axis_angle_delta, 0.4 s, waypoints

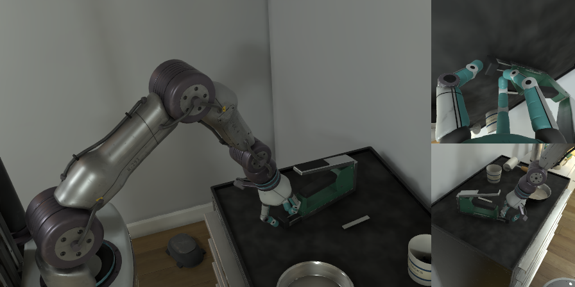R 504 151 42, 38 13 -92, 88 27 40, 24, tips 0 -41 123, 6 4 124, -6 4 123. Camera 214 -641 837, 15 81 -57, 96 -25 -11

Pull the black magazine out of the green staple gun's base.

position: -3.0 -1.0 -1.4; rotation: -0.31 0.95 0.00 11.6; gripper: 2.3; thumb: 0.0 0.0 0.0; index: -0.1 0.0 0.0; middle: 0.0 0.0 0.0
